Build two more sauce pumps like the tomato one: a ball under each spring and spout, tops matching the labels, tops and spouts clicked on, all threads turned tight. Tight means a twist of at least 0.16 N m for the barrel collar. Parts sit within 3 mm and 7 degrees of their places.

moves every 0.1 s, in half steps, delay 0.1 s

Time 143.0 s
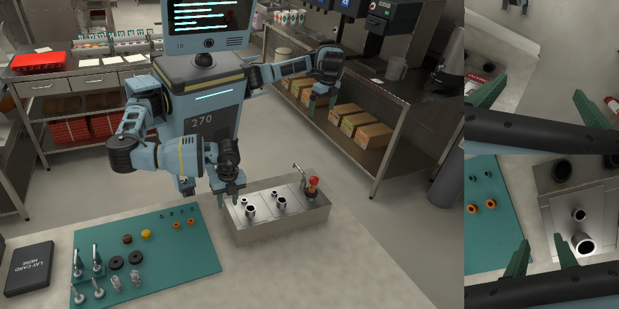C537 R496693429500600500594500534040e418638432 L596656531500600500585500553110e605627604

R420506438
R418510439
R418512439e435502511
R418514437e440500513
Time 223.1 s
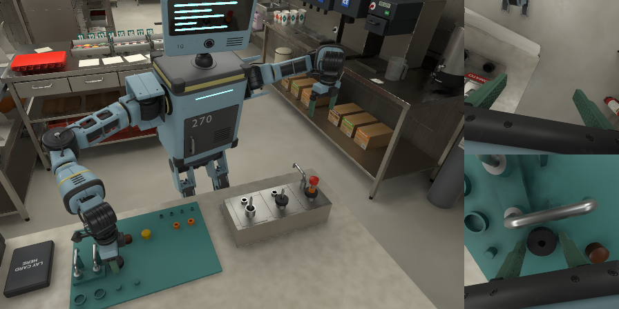C537 R410725395500600500466500594056e363648453 L596656531500600500585500553110e605627604

hold
R502500501500500500460
R502500501500500500460
R500500500500500500460
R500500500500500500490
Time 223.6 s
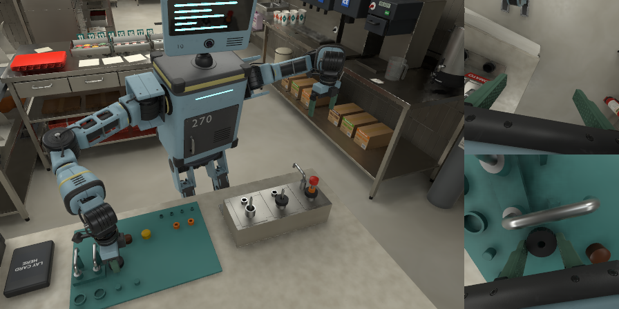C537 R410725395500600500466500594045e363648453 L596656531500600500585500553110e605627604

R500500500500500500490
R500500500500500500490
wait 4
R500476500
R504454501500498500500e495482502
R528448512500484500500
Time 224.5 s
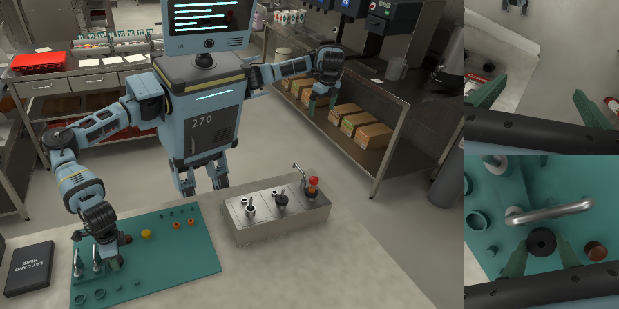C537 R411720395500600499465500594045e363646454 L596656531500600500585500553110e605627604

R556454522500470500500
R572458525502466501500
R579462528502464501500
R581462529500464500500
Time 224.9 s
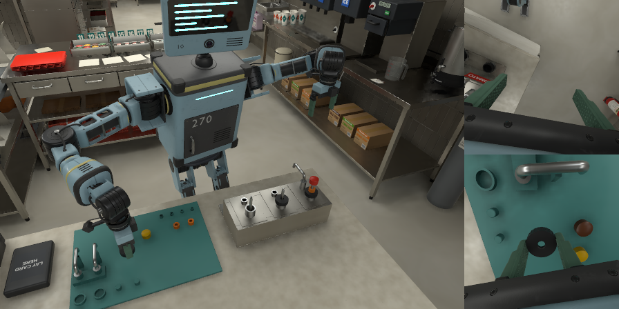C537 R425710401500600500443500582045e366645451 L596656531500600500585500553110e605627604

R581462529500464500500
R583462529501464498500
R582464531502464501500
R582464531500464500500e549488471
